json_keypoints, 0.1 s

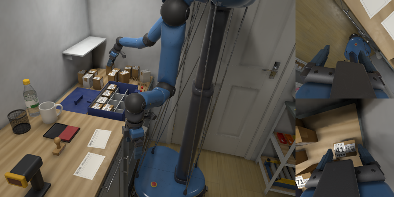R 638 -479 919, 41 -2 -91, -5 -100 0, 81. L 160 510 1000, 0 0 -100, 56 -83 0, 94. Base. Camera 11 1117 1639, 14 -83 -53, -98 -21 6
{"right": {"points": [588.8, -476.6, 1028.0, 640.5, -428.8, 918.6, 635.6, -529.4, 918.7]}, "left": {"points": [160.6, 510.1, 1120.0, 192.5, 462.8, 1000.0, 128.2, 557.0, 1000.0]}, "base": [0.0, 0.0, 0.000]}

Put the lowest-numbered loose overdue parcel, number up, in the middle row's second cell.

{"right": {"points": [592.4, -476.2, 1019.6, 644.3, -428.5, 910.2, 639.4, -529.2, 910.4]}, "left": {"points": [160.4, 510.2, 1120.1, 192.2, 462.9, 1000.1, 127.9, 557.1, 1000.1]}, "base": [-0.1, 0.0, 0.000]}
